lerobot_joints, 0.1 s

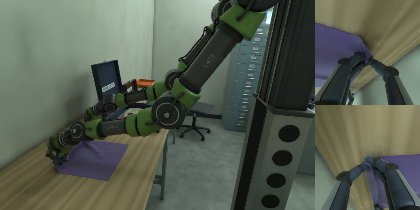R joints -10 28 46 -27 -19 -142, 742 -113 854, 31 8 -95, -95 8 -30, 0, tips 0 -3 145, 12 3 146, -12 5 148. L joints -6 24 50 -27 -13 -124, 741 134 855, 42 -28 -86, 88 35 31, 0, tips 0 3 145, 12 -3 147, -12 -3 146. Torso joints 745. Base. Camera 219 775 1356, 15 -94 -31, -98 -17 5
{"right_j1.pos": -10.4, "right_j2.pos": 28.3, "right_j3.pos": 46.1, "right_j4.pos": -26.9, "right_j5.pos": -18.6, "right_j6.pos": -142.4, "right_grip.pos": 0, "right_thumb_x.pos": 0.0, "right_thumb_y.pos": -2.8, "right_thumb_z.pos": 145.1, "right_index_x.pos": 11.5, "right_index_y.pos": 3.3, "right_index_z.pos": 145.5, "right_middle_x.pos": -11.5, "right_middle_y.pos": 4.6, "right_middle_z.pos": 147.5, "left_j1.pos": -5.6, "left_j2.pos": 23.7, "left_j3.pos": 50.2, "left_j4.pos": -27.0, "left_j5.pos": -12.7, "left_j6.pos": -124.1, "left_grip.pos": 0, "left_thumb_x.pos": 0.0, "left_thumb_y.pos": 3.0, "left_thumb_z.pos": 145.0, "left_index_x.pos": 11.5, "left_index_y.pos": -3.3, "left_index_z.pos": 147.5, "left_middle_x.pos": -11.5, "left_middle_y.pos": -2.9, "left_middle_z.pos": 145.9, "t1.pos": 744.6, "forward.pos": 0.0, "left.pos": 0.0, "turn_left.pos": 0.0}

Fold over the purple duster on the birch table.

{"right_j1.pos": -10.4, "right_j2.pos": 28.2, "right_j3.pos": 46.2, "right_j4.pos": -27.2, "right_j5.pos": -18.4, "right_j6.pos": -142.1, "right_grip.pos": 0, "right_thumb_x.pos": 0.0, "right_thumb_y.pos": 26.9, "right_thumb_z.pos": 123.9, "right_index_x.pos": 11.5, "right_index_y.pos": -19.1, "right_index_z.pos": 132.6, "right_middle_x.pos": -11.5, "right_middle_y.pos": -21.0, "right_middle_z.pos": 132.1, "left_j1.pos": -5.6, "left_j2.pos": 23.7, "left_j3.pos": 50.2, "left_j4.pos": -27.7, "left_j5.pos": -12.7, "left_j6.pos": -123.4, "left_grip.pos": 0, "left_thumb_x.pos": 0.0, "left_thumb_y.pos": -27.4, "left_thumb_z.pos": 123.9, "left_index_x.pos": 11.5, "left_index_y.pos": 23.6, "left_index_z.pos": 131.3, "left_middle_x.pos": -11.5, "left_middle_y.pos": 19.4, "left_middle_z.pos": 132.5, "t1.pos": 744.6, "forward.pos": 0.0, "left.pos": -0.2, "turn_left.pos": 0.0}
